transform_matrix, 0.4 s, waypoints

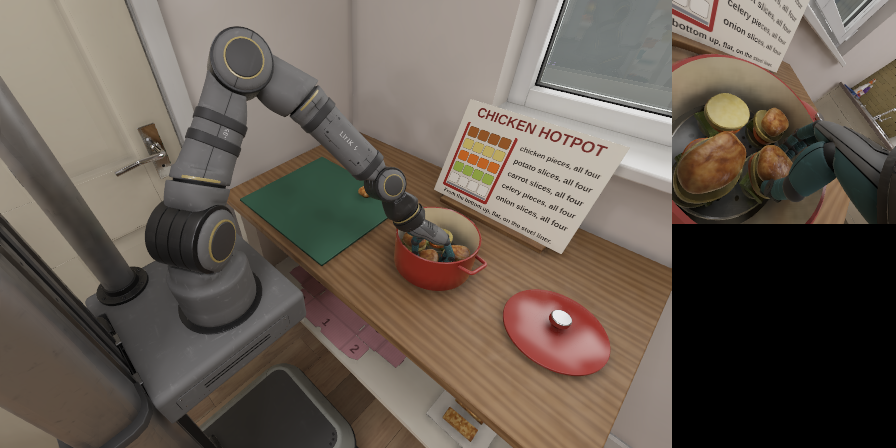R 447 -190 59, 0 0 -100, 47 -88 0, 38, tips 13 14 105, 18 65 105, 4 64 105. Base. Camera -33 -431 625, 49 56 -67, 72 -69 -4
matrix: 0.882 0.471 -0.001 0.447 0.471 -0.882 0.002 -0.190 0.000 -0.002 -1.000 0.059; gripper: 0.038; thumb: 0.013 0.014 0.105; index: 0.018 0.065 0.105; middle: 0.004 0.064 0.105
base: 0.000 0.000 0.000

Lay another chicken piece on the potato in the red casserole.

gripper: 0.040; thumb: 0.013 0.013 0.105; index: 0.018 0.066 0.105; middle: 0.004 0.066 0.105
